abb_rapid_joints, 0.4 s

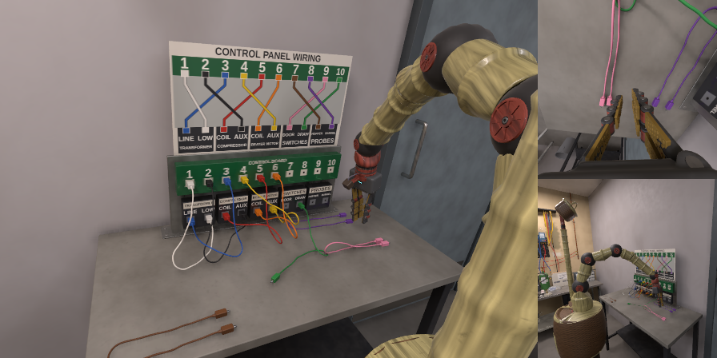R joints 16 21 44 67 -14 41 62, 673 -229 98, 9 -19 -98, 93 37 1, 19. Torso joints 260. Base. Camera -116 371 612, 87 -28 -40, -27 -96 8
MoveAbsJ [16.1,21.1,43.8,66.9,-13.8,40.7,62.0], vmax, fine, tool0;
g_MoveTo 18.8;
Set_torso [259.8];
Set_base [0.0,0.0,0.0];

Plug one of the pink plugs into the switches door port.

MoveAbsJ [19.2,23.0,44.9,65.6,-17.0,41.8,77.4], vmax, fine, tool0;
Set_base [0.2,0.0,0.0];
